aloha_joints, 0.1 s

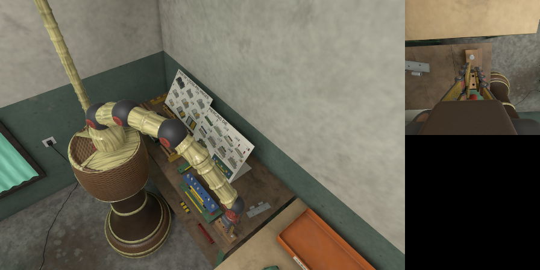R joints 55 58 18 63 0 40 23, 453 -592 908, 0 -1 -100, -98 -21 0, 10. Torso joints 415. Base. Camera 113 -937 2173, 29 58 -76, 91 -41 3
[0.952, 1.014, 0.319, 1.099, 0.000, 0.698, 0.407, 0.07, 0.415, 0.000, 0.000, 0.000]

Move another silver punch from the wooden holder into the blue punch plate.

[0.951, 0.937, 0.318, 1.147, 0.000, 0.730, 0.409, 0.00, 0.415, 0.000, 0.000, 0.000]
